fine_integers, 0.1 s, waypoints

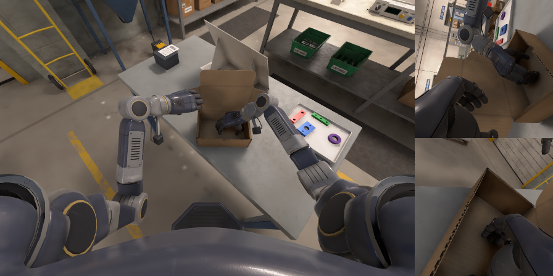R 491 -102 817, 0 0 -100, 12 99 0, 65, tips 15 6 124, 21 86 125, 4 86 125, -12 87 122, -28 89 109. L 505 66 981, 62 -11 -78, -9 97 -21, 46, tips 15 -16 124, 21 -77 126, 4 -78 126, -13 -78 122, -28 -80 109. Base. Head 0 60. Camera 97 0 1454, 50 0 -87, 0 -100 0
49088,-10190,81661,1859,31336,57,6476,1474,614,12389,2083,8567,12490,447,8614,12452,-1236,8710,12165,-2792,8898,10933,50479,6570,98142,-2059,24626,-2240,4641,1464,-1614,12414,2080,-7727,12569,388,-7783,12564,-1269,-7803,12184,-2787,-8040,10877,0,0,0,9,10518

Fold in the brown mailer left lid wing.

48986,-10293,80750,1868,31333,-59,6434,1493,702,12415,2089,8563,12558,423,8621,12541,-1229,8668,12157,-2792,8894,10935,51440,7890,100172,-3837,25171,-3346,4634,1474,-1663,12448,2077,-7732,12567,392,-7715,12580,-1265,-7785,12189,-2784,-7950,10911,-11,-1,1,-23,10503
